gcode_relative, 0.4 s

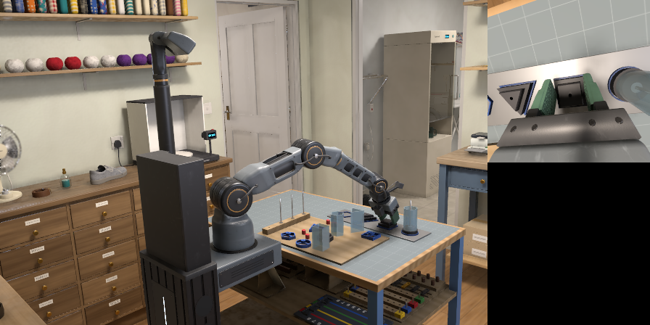R 728 -171 42, 50 -2 -87, -5 -100 -1, 47. Base. Camera -852 -1131 695, 64 74 -22, 75 -66 -6

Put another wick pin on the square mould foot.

G91 G1 X-22.3 Y22.1 Z51.4 A0.3 B0.3 C4.8 S30.3
